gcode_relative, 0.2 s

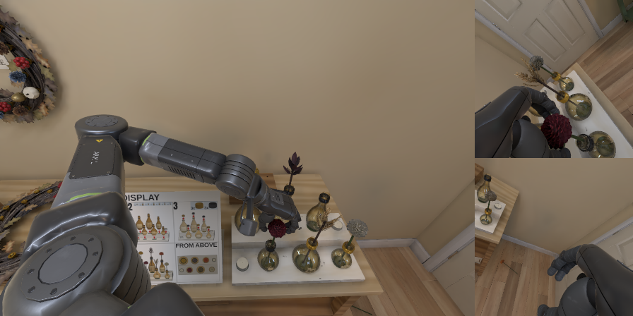R 346 -398 1266, 0 0 -100, 90 43 0, 43, tips 15 18 124, 24 76 126, 7 76 125, -10 40 66, -21 39 60. L 350 193 1029, 8 6 -99, -70 71 -1, 48, tips 15 -16 125, 24 -79 126, 6 -79 126, -10 -41 65, -22 -40 59. Base. Head 43 37. Camera 54 59 1495, 58 55 -60, 68 -73 0

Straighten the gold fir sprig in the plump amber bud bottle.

T1 G91 G1 X0.0 Y0.0 Z0.0 A0.0 B0.0 C0.0 S43.4
T2 G91 G1 X0.0 Y0.0 Z0.0 A0.0 B0.0 C0.0 S53.9
T2 M100 (index) 0.0 1.1 0.0
T2 M100 (ring) 0.0 0.0 1.7
T2 M100 (little) -0.3 0.0 1.4
